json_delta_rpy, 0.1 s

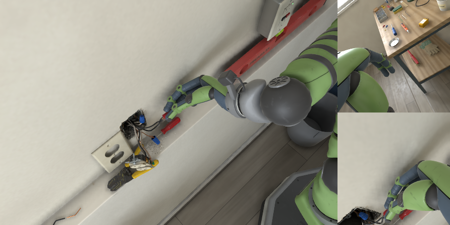R 363 -607 117, 74 -38 -56, -62 -71 -33, 2, tips 14 33 146, 24 51 143, 6 50 143. L 518 -53 126, 0 0 -100, -100 0 0, 118, tips 15 27 141, 23 -110 144, 6 -110 144. Camera 528 -375 688, -25 -37 -89, -75 66 -6

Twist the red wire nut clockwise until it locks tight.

{"right": {"position": {"x": -0.9, "y": -0.2, "z": 0.4}, "rotation": {"roll": 5.3, "pitch": -0.7, "yaw": -2.2}, "grip": 0.00, "thumb": {"thumb_x": -0.2, "thumb_y": -2.5, "thumb_z": 0.7}, "index": {"index_x": 0.6, "index_y": 1.2, "index_z": 1.2}}, "left": {"position": {"x": 0.3, "y": -0.3, "z": -0.2}}}
